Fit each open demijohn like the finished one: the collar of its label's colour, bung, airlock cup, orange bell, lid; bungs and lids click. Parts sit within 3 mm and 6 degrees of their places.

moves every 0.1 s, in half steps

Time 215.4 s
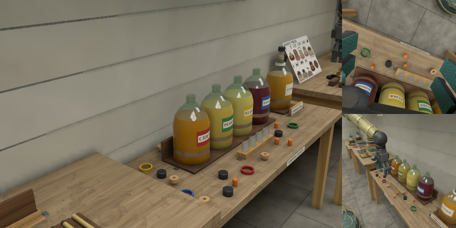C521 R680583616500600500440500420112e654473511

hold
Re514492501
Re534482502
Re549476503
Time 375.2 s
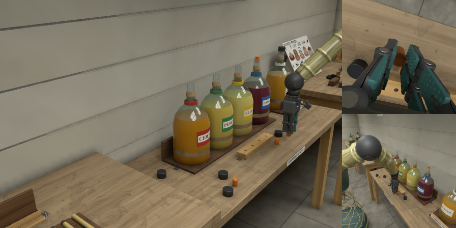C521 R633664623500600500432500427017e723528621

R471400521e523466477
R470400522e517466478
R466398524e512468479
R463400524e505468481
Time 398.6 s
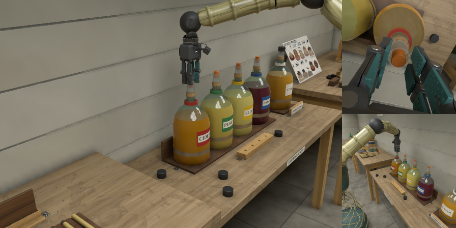C521 R514594595500600500432500427032e631512587

hold
hold
R497482498
R493464492
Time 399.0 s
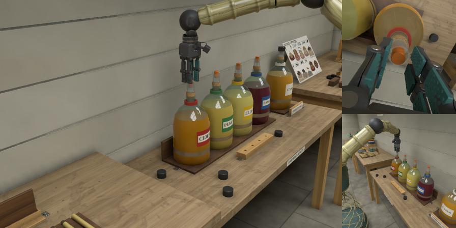C521 R513591595500600500432500427032e631511587

R477452474
R456454455
R440480440e445512460
R431512433500500500527e437528461
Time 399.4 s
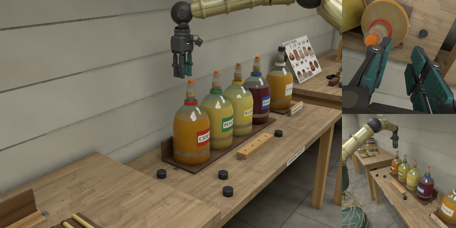C521 R503584585500600500432500427032e624511579

R436546439e434538464
R442568444e441542469
R451582452e449544478
R459590458e452546483
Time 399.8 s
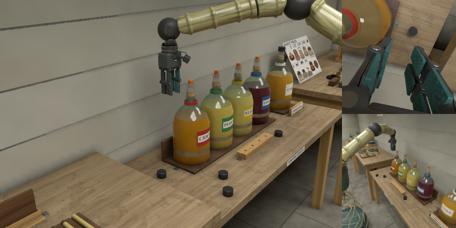C521 R491600574500600500432500427034e611520572

R465596467e459548488
R469600471e460550489
R475602473e462552493
R479602476e467552494
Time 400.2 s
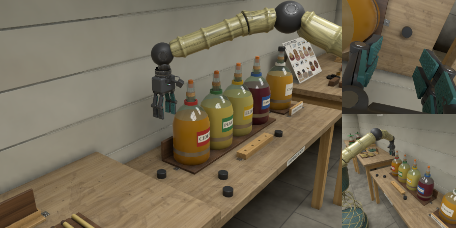C521 R485621567500600500432500427059e602531570

R480604480e467554494
R482604484e468558495
R485604486
R489604489
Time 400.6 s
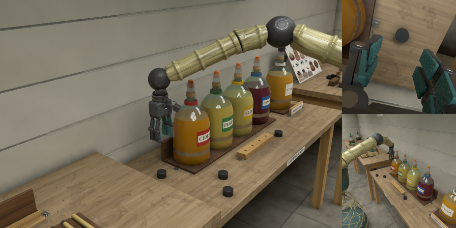C521 R481645564500600500432500427059e595544568

R493606492
R493604492e478564498
R495592496e482560501
R497578498e486550499
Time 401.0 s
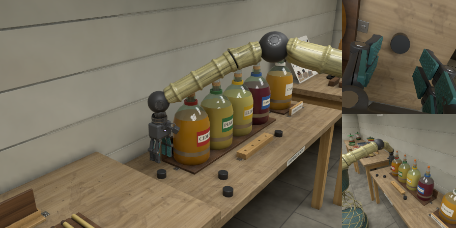C521 R480666563500600500432500427059e590558568

R500556497
R501536498
R500516500
hold
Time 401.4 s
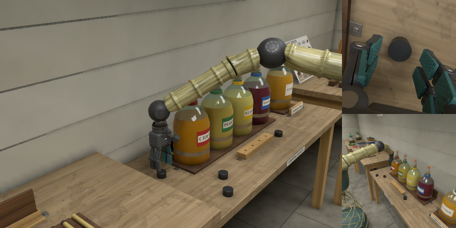C521 R480673562500600500432500427059e588563567

hold
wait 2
R501514498
R500530497
R500536497
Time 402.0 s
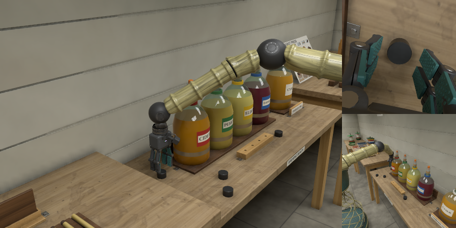C521 R480676562500600500432500427059e588565567

R500534500
R500528500
R500522500
R498512499
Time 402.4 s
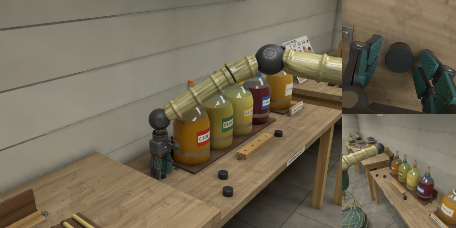C521 R480683562500600500432500427059e587569566

hold
R501500498
R501500498500500500470
hold
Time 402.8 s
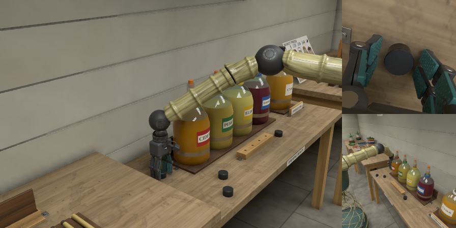C521 R480683562500600500432500427057e586570566

hold
hold
hold
hold
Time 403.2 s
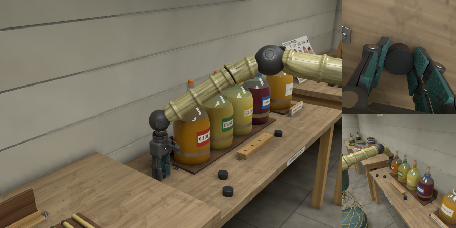C521 R480683562500600500432500427038e586570566

R500478500
R502452501e508472509
R503420502e513454513
R503402502
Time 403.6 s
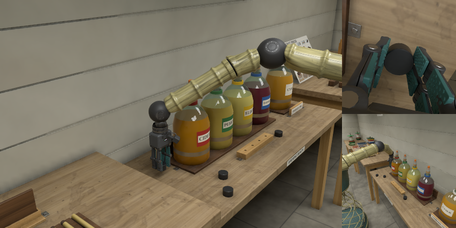C521 R480671562499600500432500427038e588563567

R503390505
R508388506
R511388509e527432508
R511388511e528438509
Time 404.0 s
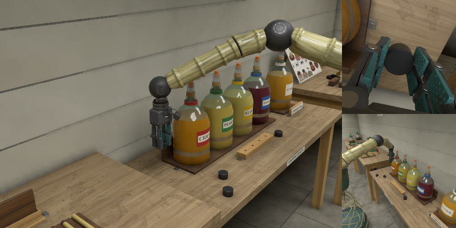C521 R482647564499600500432500427038e593547568

R513390515e529440508
R516388515e531438506
R521390519e531442509
R522392520e534446509
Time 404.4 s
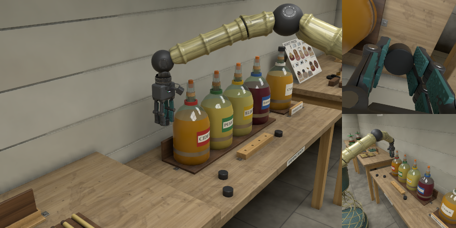C521 R485622567499600500432500427038e601533570

R526394525e537446508
R527396527e537448508
R531394532e540450511
R534400534e541452512
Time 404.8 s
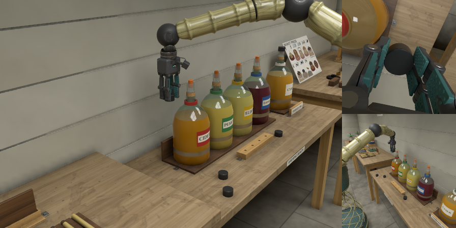C521 R492599574499600500432500427038e609522572

R540406539e545454515
R547410544e549456518
R555420553e554460525
R562432561e559464528
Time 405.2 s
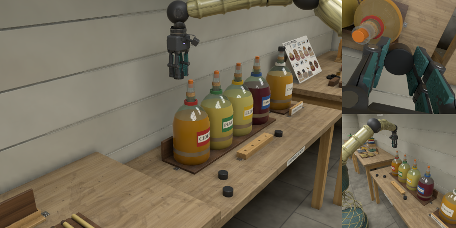C521 R503581584499600500432500427038e621511577

R562460561e557474534
R555488556e551484535
R538510540e533494526
R521520522e518502516
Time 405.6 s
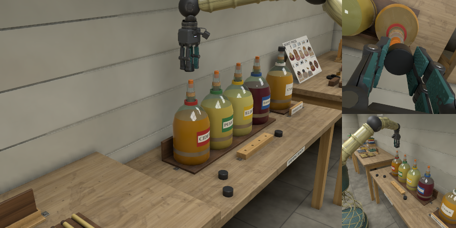C521 R513579595499600500432500427038e632507584

R509514507
R502504501
hold
hold
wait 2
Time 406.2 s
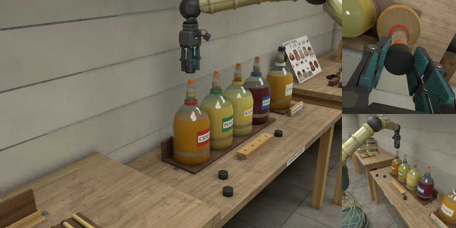C521 R514580596500600500432500427038e633508585

R500516500
R498532499
R498544499
R500544500
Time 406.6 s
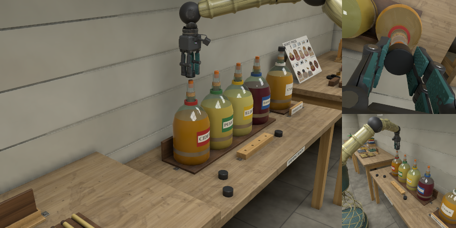C521 R513585596500600500432500427038e632509585

R500532500
R500520500
R501516498e498508509
R501514498
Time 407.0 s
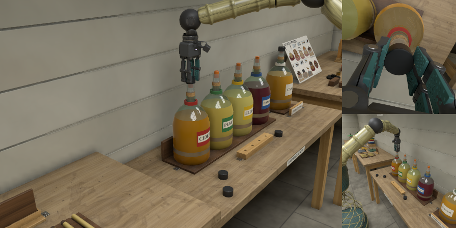C521 R513592595500600500432500427038e631511587

R500508500
R500502500
hold
hold
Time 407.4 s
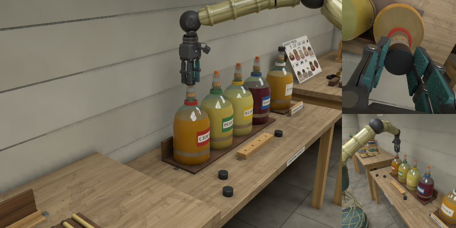C521 R513593595500600500432500427038e631511587

R500500500500500500514
hold
hold
hold
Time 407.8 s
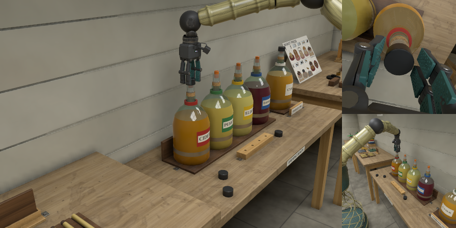C521 R513593596500600500432500427052e631511587

R500496500
R501484498
R501472498
R501472498
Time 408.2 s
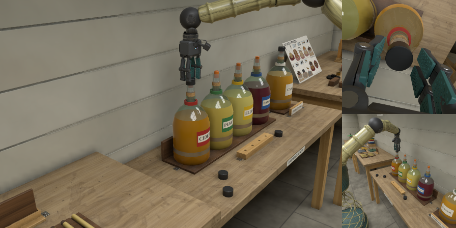C521 R514589596500600500432500427052e632510586

R500482497
R498492499
hold
hold
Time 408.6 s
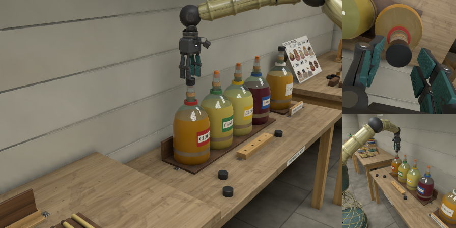C521 R513588595500600500432500427052e632509586

R501500498500500500464
R500500500
hold
hold
